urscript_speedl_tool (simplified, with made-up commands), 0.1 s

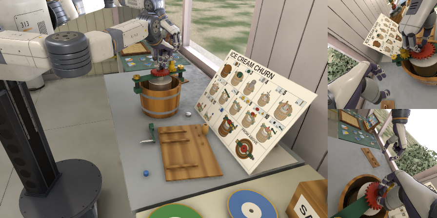R -17 353 911, 2 100 3, 47 -3 88, 18, tips 14 30 124, 24 63 125, 6 63 125, -10 42 57, -22 41 51. L 31 329 1084, 0 100 0, -84 0 54, 34, tips 15 -22 124, 24 -71 125, 6 -71 126, -10 -40 66, -22 -39 59. Base. Camera 1341, 0 53 85, 100 0 0

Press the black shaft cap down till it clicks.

right: speedl(in_tool([0.003, 0.004, -0.075, 0.16, 0.02, 0.00]), a=5)
right: rq_move(214)
right: set_thumb([0.004, 0.026, -0.001])
right: set_index([0.001, -0.025, 0.001])
right: set_middle([0.000, -0.025, -0.001])
right: set_ring([0.000, -0.003, 0.040])
right: set_little([-0.005, -0.013, 0.045])
left: speedl(in_tool([0.000, 0.000, 0.000, 0.00, 0.00, 0.00]), a=5)
left: rq_move(164)
left: set_thumb([0.000, 0.000, 0.000])
left: set_index([0.000, 0.000, 0.000])
left: set_middle([0.000, 0.000, 0.000])
left: set_ring([0.000, 0.000, 0.000])
left: set_little([0.000, 0.000, 0.000])
set_base([0.000, 0.000, 0.00])
